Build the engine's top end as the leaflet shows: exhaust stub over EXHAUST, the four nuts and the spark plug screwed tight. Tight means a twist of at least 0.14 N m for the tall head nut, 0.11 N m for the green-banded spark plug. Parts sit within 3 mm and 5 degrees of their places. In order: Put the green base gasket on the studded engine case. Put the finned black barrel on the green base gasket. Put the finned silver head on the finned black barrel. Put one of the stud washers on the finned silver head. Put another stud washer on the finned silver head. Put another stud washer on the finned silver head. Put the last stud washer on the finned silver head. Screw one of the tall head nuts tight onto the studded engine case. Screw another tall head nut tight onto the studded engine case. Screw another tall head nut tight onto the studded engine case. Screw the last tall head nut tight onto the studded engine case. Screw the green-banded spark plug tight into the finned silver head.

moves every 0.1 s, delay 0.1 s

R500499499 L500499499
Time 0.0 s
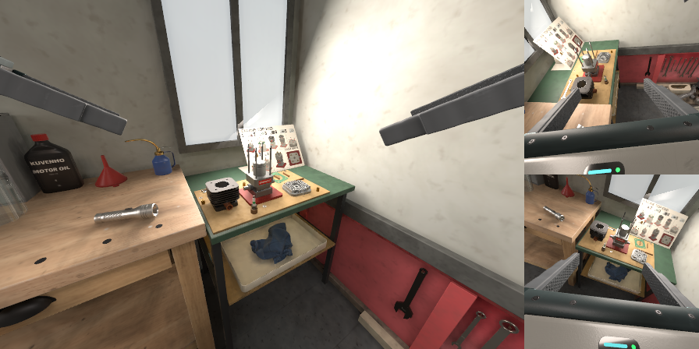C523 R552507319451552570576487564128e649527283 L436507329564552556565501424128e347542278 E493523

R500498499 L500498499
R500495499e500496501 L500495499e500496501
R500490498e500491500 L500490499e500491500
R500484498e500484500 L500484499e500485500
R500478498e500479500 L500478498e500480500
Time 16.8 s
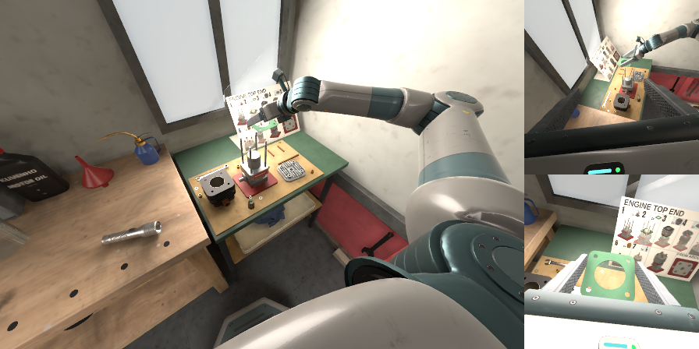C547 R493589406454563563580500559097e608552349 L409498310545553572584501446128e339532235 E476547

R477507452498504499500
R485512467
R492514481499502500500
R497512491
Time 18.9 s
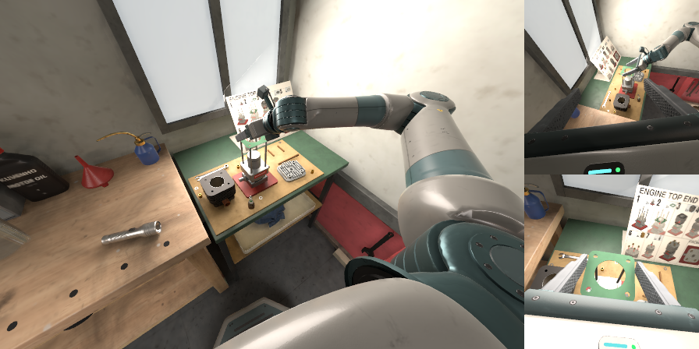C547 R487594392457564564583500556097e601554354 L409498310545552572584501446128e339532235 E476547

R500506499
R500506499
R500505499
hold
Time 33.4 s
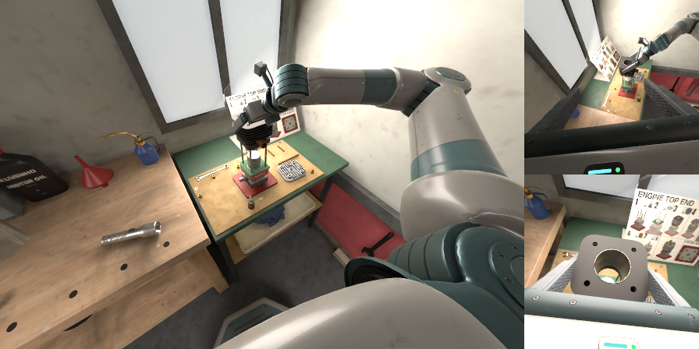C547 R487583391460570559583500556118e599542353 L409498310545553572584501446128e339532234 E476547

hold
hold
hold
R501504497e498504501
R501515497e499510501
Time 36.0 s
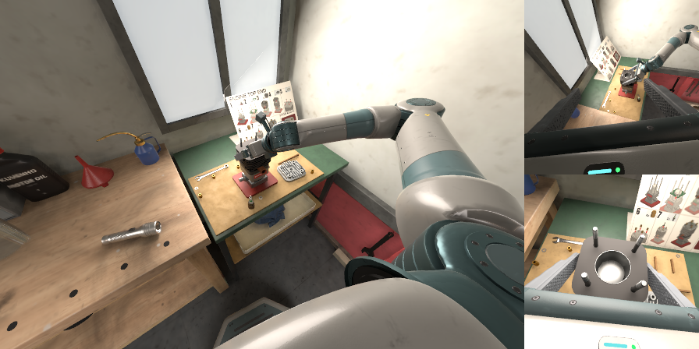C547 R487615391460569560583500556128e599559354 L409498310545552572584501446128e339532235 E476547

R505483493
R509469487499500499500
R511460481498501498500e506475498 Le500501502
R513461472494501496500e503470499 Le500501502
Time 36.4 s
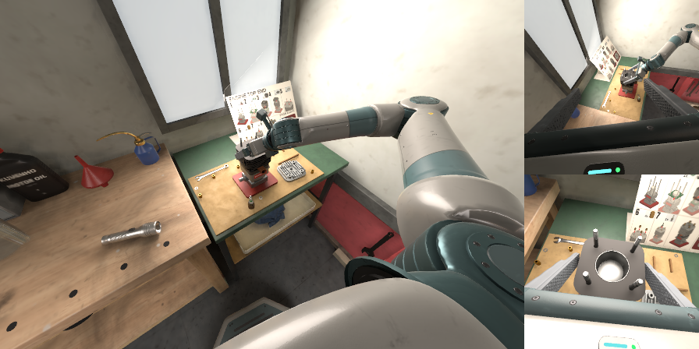C547 R488611390460570559583500556128e600556354 L409498310545553572584501446128e339532235 E476547

R515468461488501492500e498467501
R526479458484502489500e502470498 Le500500501
R542486462482502488500e516475490
R558493476485503490500e534485479
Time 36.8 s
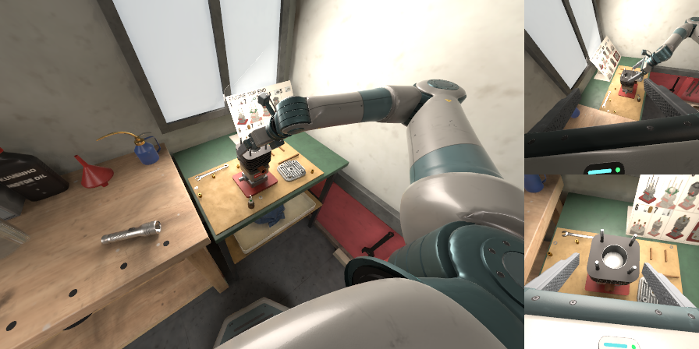C547 R495599378467580551584500554128e602544353 L409497310545552572584501446128e340532235 E476547

R568501491489503493500e550497468
R568513506494503497500e554509462
R562527517499503500500e552517460
R553540524503504502500e546520462
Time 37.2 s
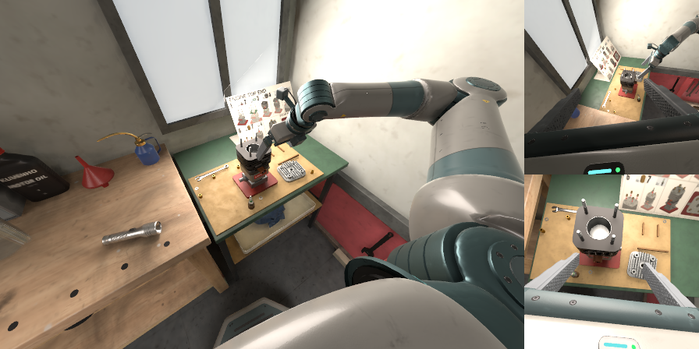C547 R515601376474587542586500552128e619546341 L409498310545552572584501446128e339533235 E476547

R544550527506504503500
R536556528507503503500
R531559529508503504500
R526560529509503504500
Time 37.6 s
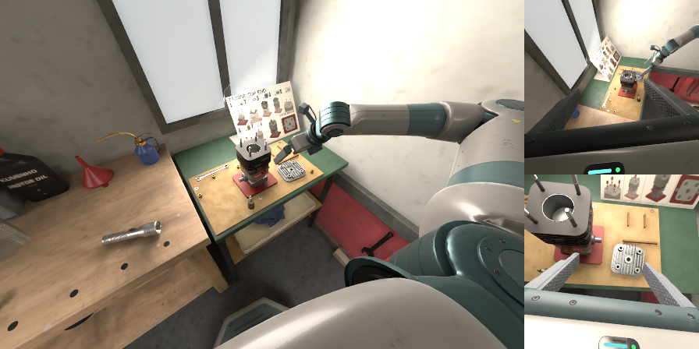C547 R529618385473584548587500548128e630553331 L409498310545552572584501446128e339533235 E476547

R523559528509503505500
R517556526508502504500
R510550524506501503500
R503538519
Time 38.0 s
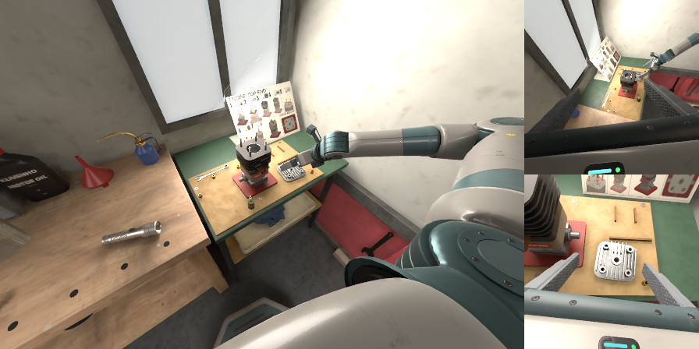C547 R536637394471578556589500546128e631560329 L409498310545553572584501446128e339533235 E476547

R500523511
hold
hold
R500500499501500500500
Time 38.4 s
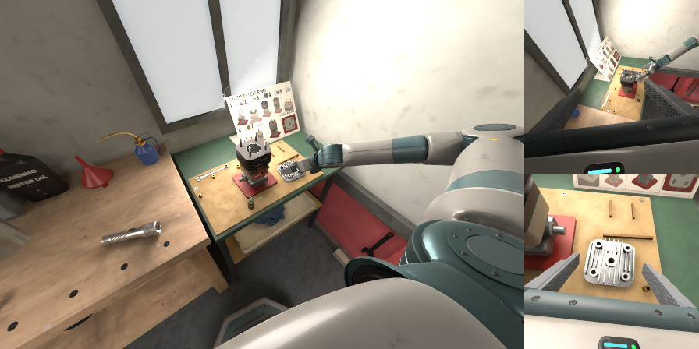C547 R537645398471576558589500546128e630562330 L409498310545553572584501446128e339533235 E476547

hold
hold
hold
hold
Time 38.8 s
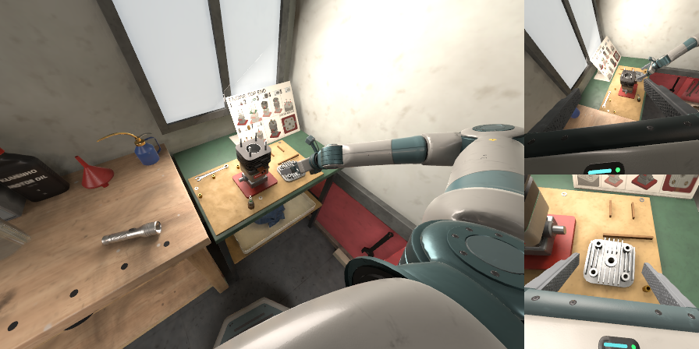C547 R536645398471576558589500546128e630563330 L409498310545552572584501446128e339533235 E476547

hold
R500499500
hold
hold
R500499500
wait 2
R500500500
R499502500e497498504
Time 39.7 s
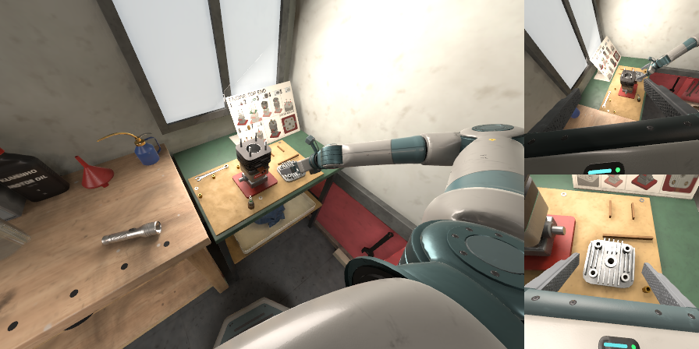C547 R536645399471576558589500546128e630563330 L409498310545552572584501446128e339533235 E476547

R499504501
R498504502
R498504502
R498504502
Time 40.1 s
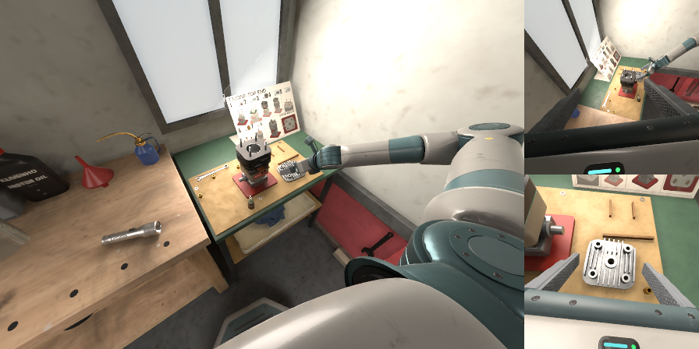C547 R536647400470576558589500546128e629562331 L409498310545552572584501446128e339533235 E476547

R499505502
R499505503
R499504503
R498504503
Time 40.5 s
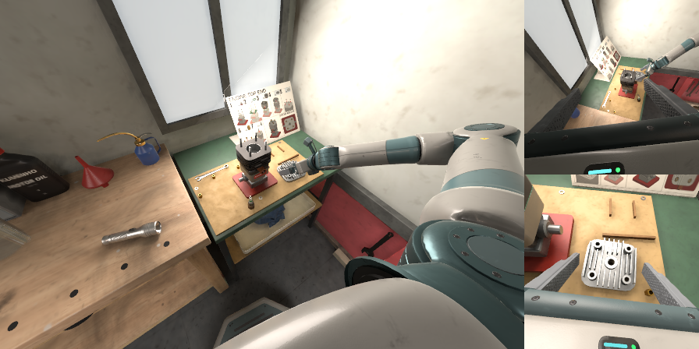C547 R535649401471576558589500546128e628563332 L409498310545552572584501446128e339533235 E476547

R498504502500500501500
R498505502
R499505502
R499505502
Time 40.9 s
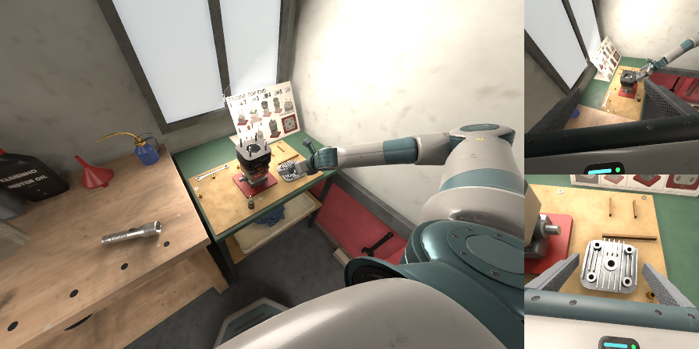C547 R535650402470576558589500546128e627564333 L409498310545552572584501446128e339533235 E476547

R499505503
R498505503
R498504503
R498504502
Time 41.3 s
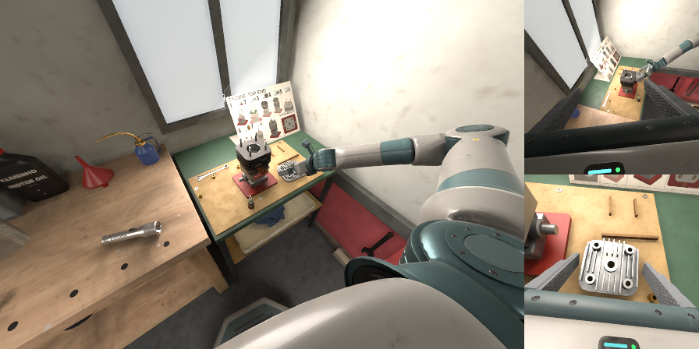C547 R534652403470576558589500546128e626565334 L409498310545552572584501446128e339533235 E476547

R498504502
R498505502
R499504502
hold
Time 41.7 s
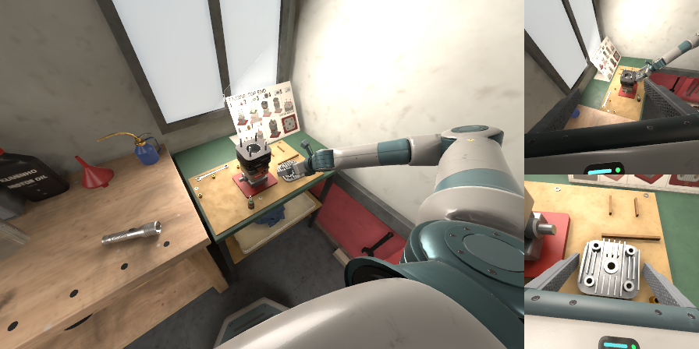C547 R534654404470576558589500546128e625566335 L409498310545552572584501446128e339533235 E476547

hold
hold
R500499499500500500472
hold
hold
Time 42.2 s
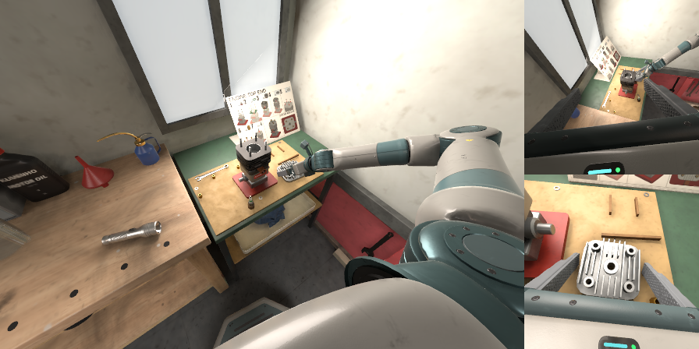C547 R534655404470576558589500546117e625566335 L409498310545552572584501446128e339533235 E476547

hold
R500497499
R500485499
R499469499
R496448498
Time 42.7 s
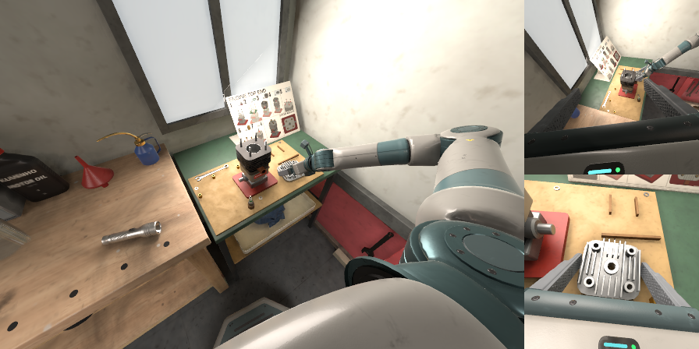C547 R534652404470576558589501546117e625565334 L409498310545553572584501446128e339533235 E476547

R493435496501499500500e508476496
R491427495501498500500e506473497
R490425496501497500500
R489424496
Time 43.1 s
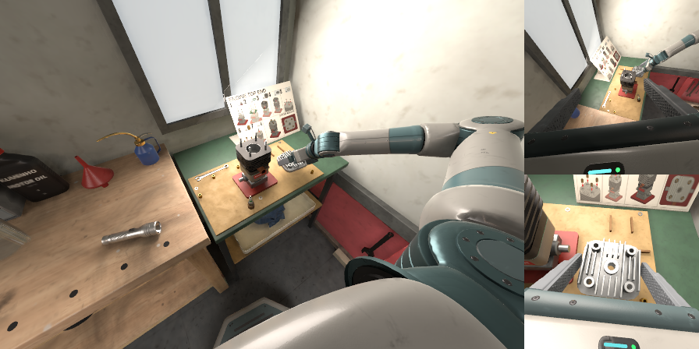C547 R531631403470576557588500547117e628557333 L409498310545552572584501446128e339533235 E476547

R488424496501497500500
R487424495
R485425494500497500500
R480426492e490476510
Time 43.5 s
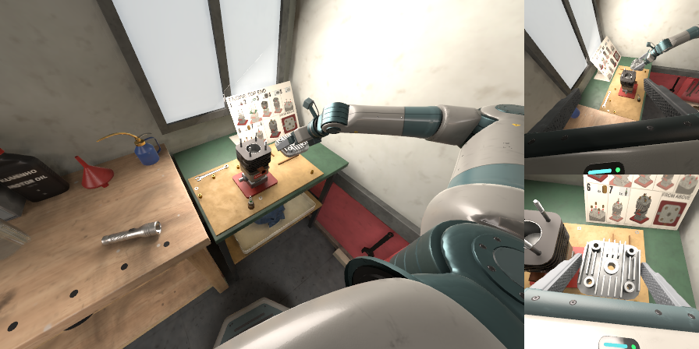C547 R528607402468576556587500549117e628551333 L409498310545553572584501446128e339533235 E476547

R474429491501497501500e483476515
R464436488501497501500e476475521
R454447485501497501500e468477527
R444465481501497500500e456480534
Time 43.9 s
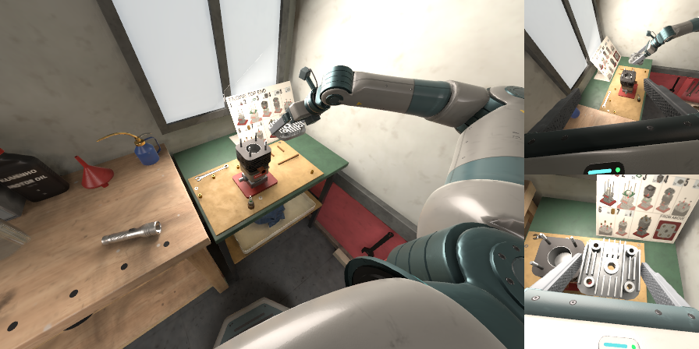C547 R517587399466576555585500552117e622543338 L409498310545553572584501447128e339533235 E476547

R436482479501497500500e450486537
R433499478e444492538
R437510479500498500500e446497534
R451518482500498501500e455505526
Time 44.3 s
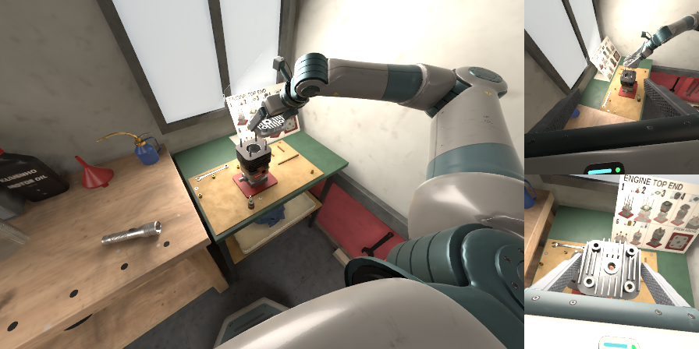C547 R497585393465576555584500554117e605539350 L409498310545553572585501447128e339533235 E476547

R469521487e472508516
R484518492
R494513496
R499506498
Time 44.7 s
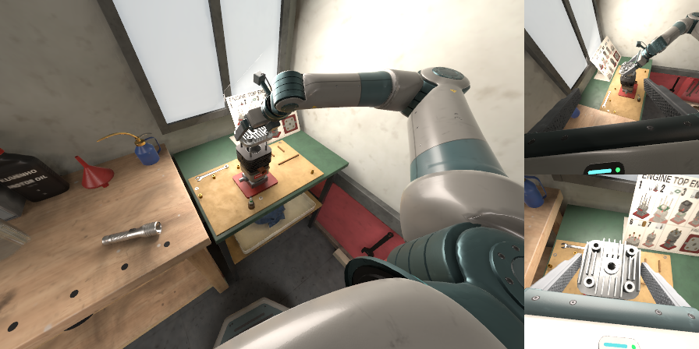C547 R488592390464576554583500555117e598542354 L409498310545552572584501447128e339533235 E476547

hold
hold
hold
hold
hold
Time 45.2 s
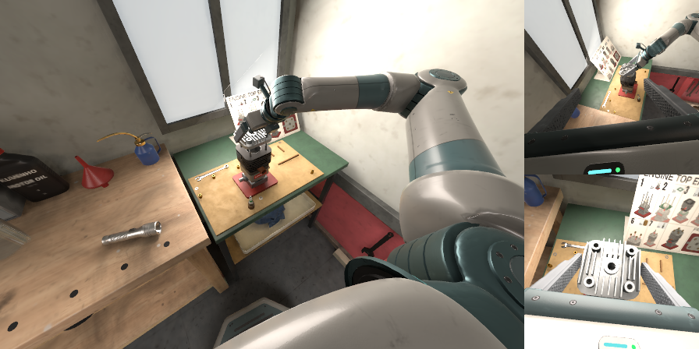C547 R488593390464576554583500555117e598543354 L409498310545552572584501446128e339533235 E476547

R502499498501499500500
R502500498
R502503498
R501504498
R501504498
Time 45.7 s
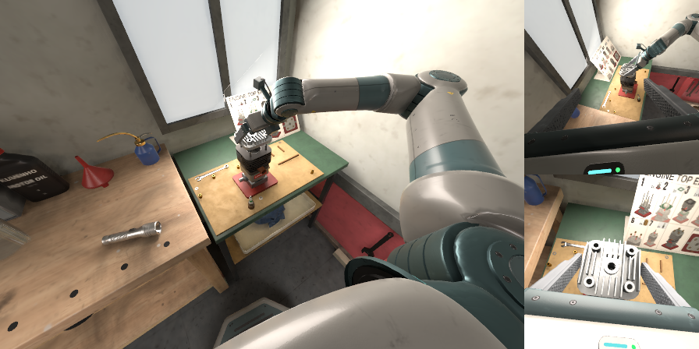C547 R489594390463576554583500556117e598543354 L409498310545552572584501446128e339533235 E476547

R500504499
R500505499
R501505498
R501505498
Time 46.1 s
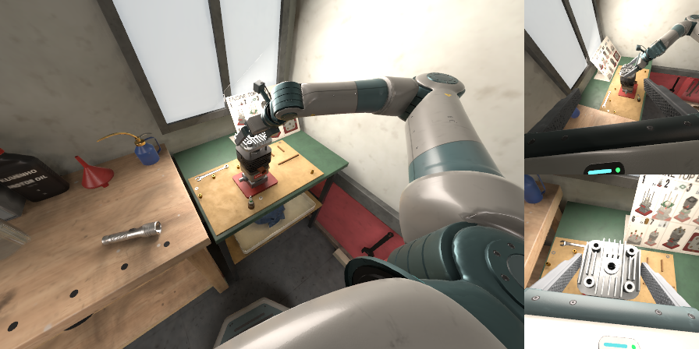C547 R489596390463576554583500556117e598545354 L409498310545552572584501446128e339533235 E476547

R501505499
R501505499
R501504499
R501504498
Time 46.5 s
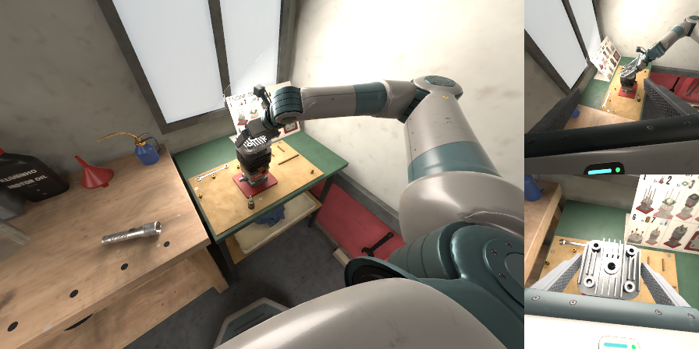C547 R489599390463576554583500556117e598546354 L409498310545552572584501446128e339533235 E476547

R500505498
R500505498
R500505499
R501505499
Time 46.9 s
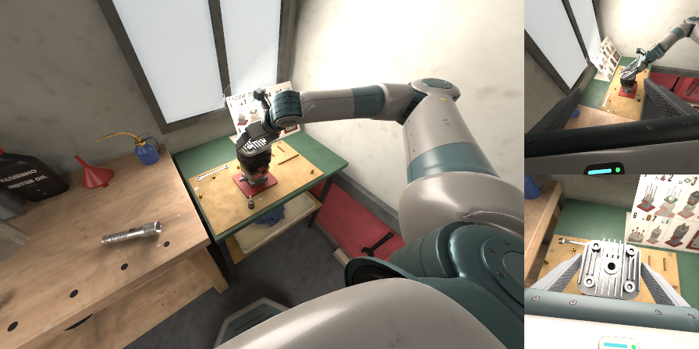C547 R488601390463576554583500556117e598548355 L409498310545552572584501446128e339533235 E476547

R501505499
R501505499
R501504498
R501503498
